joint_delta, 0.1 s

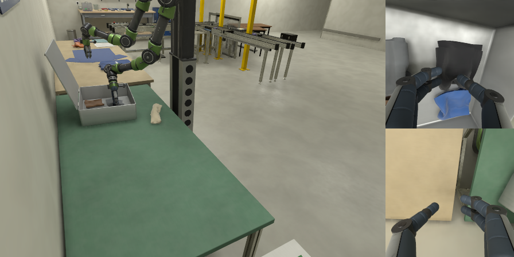R joints 37 20 87 -23 -77 -136, 512 -582 265, 6 5 -100, -17 98 4, 40, tips 0 -29 146, 12 28 147, -12 28 146. L joints -41 14 58 -45 -107 -54, 430 53 77, 3 27 -96, 10 96 27, 27, tips 0 22 145, 12 -23 146, -12 -22 146. Torso joints 823. Base. Camera 701 1682 817, -42 -75 -51, -88 46 4

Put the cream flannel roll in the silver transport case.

R500500500500500500501t500500499i500500499m500500500 L507497483461492500491t500492498i500506499m500506499 B500500500
